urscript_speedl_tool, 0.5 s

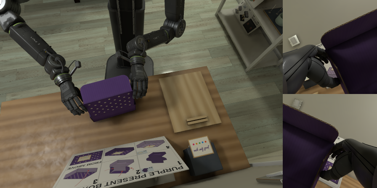R -211 664 248, 52 73 -45, 19 -61 -77, 45, tips 12 12 105, 17 70 106, 3 71 105, -11 73 102, -23 75 92. L -18 664 307, -16 73 -66, -28 61 74, 49, tips 12 -10 104, 17 -71 105, 4 -72 105, -11 -73 102, -24 -75 91. Base. Camera 1636, 2 91 41, 100 -2 0

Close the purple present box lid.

speedl(in_tool([-0.001, -0.031, -0.003, -0.30, 0.03, -0.11]), a=5) # right
rq_move(82) # right
set_thumb([-0.002, -0.026, 0.000]) # right
set_index([0.000, 0.016, 0.000]) # right
set_middle([0.000, 0.010, 0.000]) # right
set_ring([0.000, 0.005, 0.000]) # right
set_little([0.000, 0.004, -0.003]) # right
speedl(in_tool([0.000, 0.032, -0.004, 0.30, 0.02, 0.11]), a=5) # left
rq_move(72) # left
set_thumb([0.000, 0.011, 0.000]) # left
set_index([0.000, -0.008, 0.000]) # left
set_middle([0.000, -0.006, 0.000]) # left
set_ring([0.000, -0.006, 0.000]) # left
set_little([0.002, -0.002, 0.000]) # left
set_base([0.000, 0.000, 0.000])
